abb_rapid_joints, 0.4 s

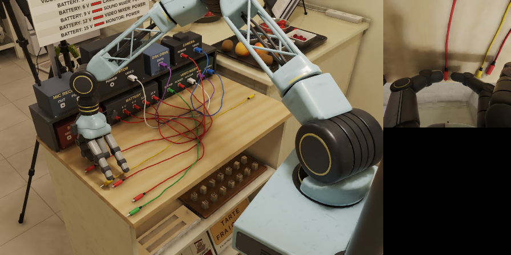R joints 27 61 51 94 -44 51 -135, 749 122 26, -8 16 -98, -99 11 10, 14, tips 0 -19 158, 30 125 157, 0 18 160, -30 125 157. Torso joints 492. Camera -56 687 832, 48 -65 -59, -81 -59 0
MoveAbsJ [26.9,60.9,50.6,94.4,-44.3,51.1,-135.1], vmax, fine, tool0;
g_MoveTo 13.8;
Set_thumb [0.0,-19.5,157.6];
Set_index [30.3,124.8,156.9];
Set_middle [0.0,17.7,159.9];
Set_ring [-30.3,124.5,156.9];
Set_torso [492.4];

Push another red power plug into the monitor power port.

MoveAbsJ [26.3,62.3,49.2,94.3,-45.4,49.3,-134.8], vmax, fine, tool0;
Set_thumb [0.0,-19.3,157.7];
Set_index [30.3,124.8,157.1];
Set_middle [0.0,18.4,159.9];
Set_ring [-30.3,124.8,156.7];
